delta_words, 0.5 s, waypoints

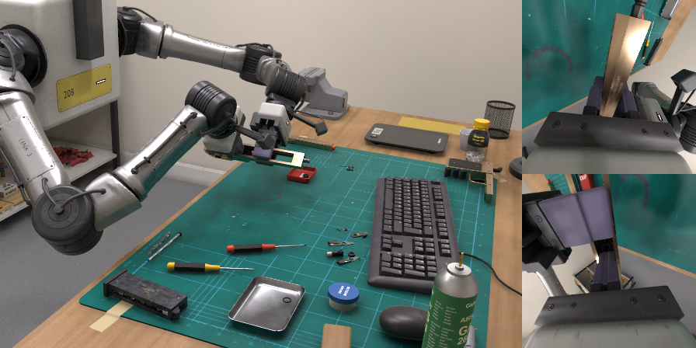R -36 440 1196, 24 71 66, -24 70 -67, 0. L 29 451 1180, -24 70 -67, -25 -71 -66, 22. Base. Camera 554, 2 38 92, 100 -5 0

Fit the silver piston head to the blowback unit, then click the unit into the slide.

R left 12 down 2 away 5 tipaway 0 L up 1 near 1 tipaway 0 close 13
